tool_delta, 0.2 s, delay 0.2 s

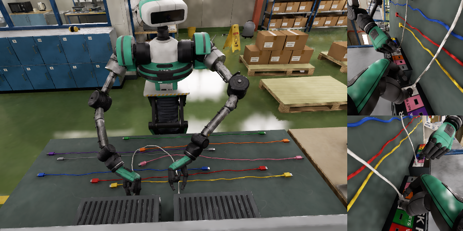R -200 754 448, 3 75 -66, 100 -1 3, 0, tips 19 37 124, 16 58 125, 7 45 62, -10 43 56, -22 41 51. L -6 730 477, 1 70 -71, 100 -1 1, 11, tips 16 -28 124, 15 -65 125, 7 -43 74, -10 -40 66, -21 -39 60. Base. Camera 795, -2 59 81, 100 3 0

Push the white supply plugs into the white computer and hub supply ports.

R494497501501499500500t499526488i505472486m500500500r500500500l501499501 L500500501500500500501t500500500i500500500m500500500r500500500l500500500 B500500500
